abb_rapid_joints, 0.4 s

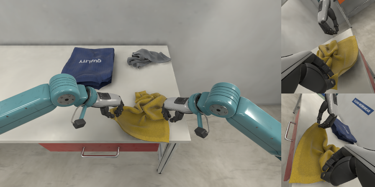R joints 38 40 -43 126 47 -75 9, 424 -115 884, 2 0 -100, 65 76 2, 2, tips 15 40 124, 21 57 125, 4 56 125. L joints 57 46 -62 119 59 -62 5, 441 105 884, 3 0 -100, -51 86 -1, 4, tips 15 -39 123, 21 -57 125, 4 -58 124. Torso joints 288. Base. Head 0 49. Camera 154 0 1341, 66 0 -75, 0 -100 0
T_ROB_R: MoveAbsJ [38.2,40.3,-42.8,126.0,47.0,-74.9,9.4], vmax, fine, tool0;
T_ROB_R: g_MoveTo 2.1;
T_ROB_R: Set_thumb [15.3,39.5,123.8];
T_ROB_R: Set_index [20.8,56.8,124.9];
T_ROB_R: Set_middle [4.1,56.5,125.0];
T_ROB_L: MoveAbsJ [56.6,46.0,-62.2,118.9,59.4,-61.6,5.0], vmax, fine, tool0;
T_ROB_L: g_MoveTo 3.7;
T_ROB_L: Set_thumb [15.4,-38.8,122.6];
T_ROB_L: Set_index [21.1,-56.8,124.6];
T_ROB_L: Set_middle [4.3,-58.2,124.3];
Set_torso [288.2];
Set_base [0.0,0.0,0.0];
Set_head [0.1,48.8];

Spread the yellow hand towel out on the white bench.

T_ROB_R: MoveAbsJ [38.2,40.4,-42.9,126.1,47.1,-74.8,9.3], vmax, fine, tool0;
T_ROB_R: g_MoveTo 0.0;
T_ROB_R: Set_thumb [16.3,48.7,120.6];
T_ROB_R: Set_index [20.8,50.2,122.9];
T_ROB_R: Set_middle [4.1,54.3,124.3];
T_ROB_L: MoveAbsJ [56.3,45.8,-61.8,118.7,59.5,-61.8,4.8], vmax, fine, tool0;
T_ROB_L: g_MoveTo 0.0;
T_ROB_L: Set_thumb [16.4,-44.5,120.7];
T_ROB_L: Set_index [20.7,-51.8,122.7];
T_ROB_L: Set_middle [4.3,-57.3,124.2];
Set_torso [290.5];
Set_base [0.1,0.2,0.0];
